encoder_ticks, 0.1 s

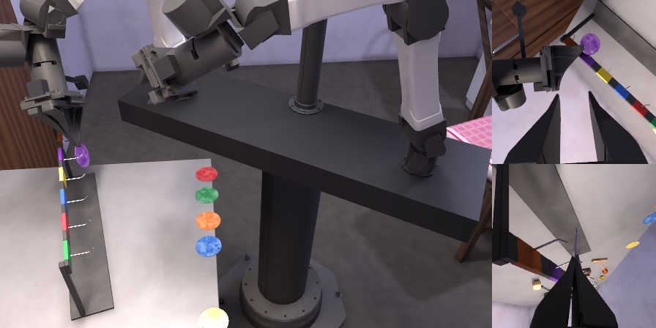R joints -13 6 110 42 57 -29, 410 -304 942, 42 47 -78, -44 85 27, 0. L joints 48 20 81 25 73 48, 353 -148 1071, 31 -78 -55, 29 62 -73, 32. Camera 859 308 1480, -67 -35 -66, -47 88 1
1899,2118,3300,2531,2693,1720,0,2594,2270,2965,2331,2877,2600,32

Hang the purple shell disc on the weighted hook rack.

1899,2118,3300,2526,2701,1720,12,2594,2270,2965,2331,2877,2600,32
